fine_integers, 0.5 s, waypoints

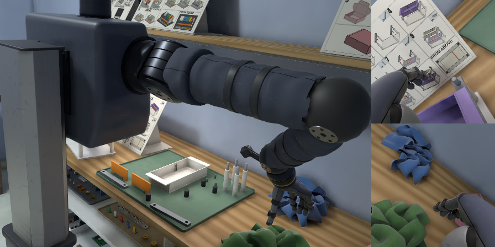R 359 -403 152, 0 0 -100, 98 -20 0, 96, tips 15 -12 123, 21 106 124, 4 106 125, -13 107 122, -28 104 102. L 444 527 141, -1 -1 -100, -97 23 0, 96, tips 15 26 115, 21 -120 116, 4 -120 117, -13 -120 112, -27 -114 95. Base. Camera -450 -694 653, 74 60 -31, 65 -76 8
35903,-40317,15175,24280,19928,22,9600,1496,-1197,12309,2110,10564,12424,396,10618,12530,-1254,10668,12163,-2812,10436,10223,44444,52720,14104,19388,-24605,14,9600,1492,2597,11465,2131,-11960,11568,404,-12031,11672,-1256,-12038,11244,-2740,-11413,9488,0,0,0

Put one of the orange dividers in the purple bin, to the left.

35925,-40309,15176,24279,19930,25,9600,1493,-1193,12310,2112,10562,12425,393,10616,12531,-1256,10666,12164,-2814,10435,10224,41764,37231,11774,21221,-23108,71,9600,1511,2653,11463,2137,-12004,11541,405,-12060,11654,-1250,-12068,11290,-2790,-11663,9227,2,6,-2
